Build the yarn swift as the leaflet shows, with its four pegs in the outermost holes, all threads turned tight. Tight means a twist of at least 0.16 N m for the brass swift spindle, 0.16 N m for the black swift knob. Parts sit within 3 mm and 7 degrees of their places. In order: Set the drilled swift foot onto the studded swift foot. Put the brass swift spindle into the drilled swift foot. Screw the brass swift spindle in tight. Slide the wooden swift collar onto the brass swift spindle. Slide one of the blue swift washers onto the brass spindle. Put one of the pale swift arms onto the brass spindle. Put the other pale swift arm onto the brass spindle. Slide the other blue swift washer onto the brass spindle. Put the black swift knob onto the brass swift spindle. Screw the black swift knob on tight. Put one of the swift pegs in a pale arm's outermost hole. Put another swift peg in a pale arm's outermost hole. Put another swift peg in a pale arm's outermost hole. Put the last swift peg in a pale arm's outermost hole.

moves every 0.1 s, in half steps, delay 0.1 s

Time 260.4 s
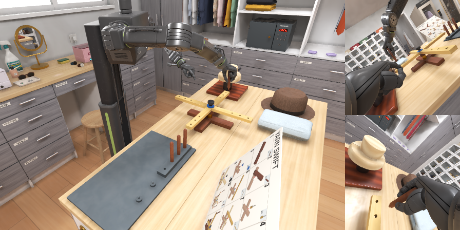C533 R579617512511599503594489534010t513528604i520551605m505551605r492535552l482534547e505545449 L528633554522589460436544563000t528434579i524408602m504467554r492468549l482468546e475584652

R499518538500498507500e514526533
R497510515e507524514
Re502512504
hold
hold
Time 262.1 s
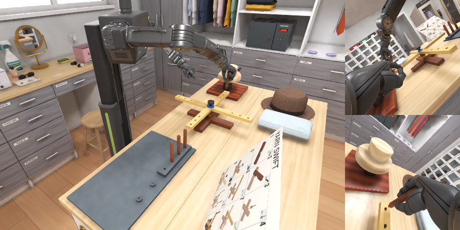C533 R579620519506600502593494535010t513529604i520551605m505551605r492535552l482534547e509548457 L528633554522589460436544563000t528434579i524408602m504467554r492468549l482468546e475584652

hold
R494508498
R491518496
R491522496
R493520496
R497514498
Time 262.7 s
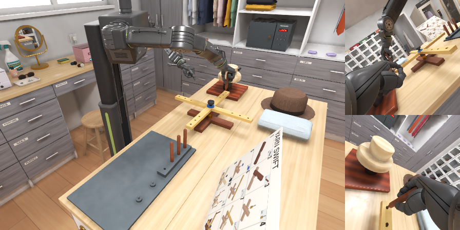C533 R578622519506600502593494535010t513529604i520551605m505551605r492535552l482534547e509550456 L528633554522589460436544563000t528434579i524408602m504467554r492468549l482468546e475584652

R499510497
R501506498
R501506498
hold
R498504499
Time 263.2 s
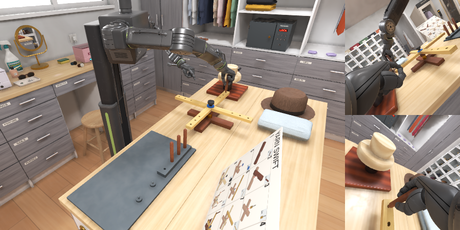C533 R579625518506600502593494535010t513529604i520551605m505551605r492535552l482534547e509551457 L528633554522589460436544563000t528434579i524408602m504467554r492468549l482468546e475584652

R497504498
R497504498
R497504498
R497504498
R496504499
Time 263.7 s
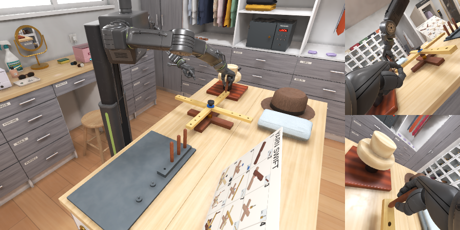C533 R579626518506600502593494535010t513529604i520551605m505551605r492535552l482534547e509552457 L528633554522589460436544563000t528434579i524408602m504467554r492468549l482468546e475584652

hold
hold
R498500499
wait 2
R497498498
hold
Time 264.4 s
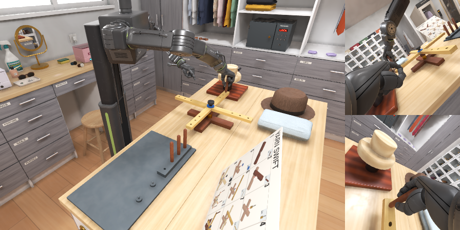C533 R579627518506600502593494535010t513529604i520551605m505551605r492535552l482534547e509553457 L528633554522589460436544563000t528434579i524408602m504467554r492468549l482468546e475584652

R497502498
R497504498
R498506499
R498506499
hold
R497502498
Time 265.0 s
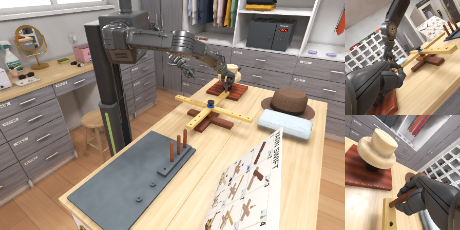C533 R579628518506600502593494535010t513529604i520551605m505551605r492535552l482534547e509554458 L528633554522589460436544563000t528434579i524408602m504467554r492468549l482468546e475584652

R496500499
R493500500
hold
hold
hold
